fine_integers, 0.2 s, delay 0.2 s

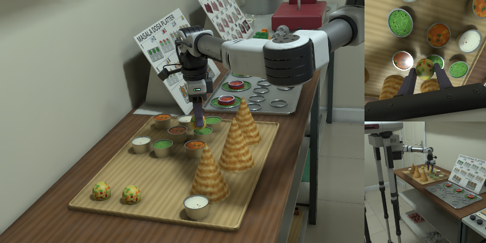R 668 96 86, 0 0 -100, 38 -92 0, 41. Base. Camera 267 1252 631, 33 -85 -41, -94 -32 -10
66794,9565,8551,-30799,-6081,-56,4136,0,0,0

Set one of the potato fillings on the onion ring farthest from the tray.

66904,-1100,8808,-30838,-6079,-44,3930,-12,11,0
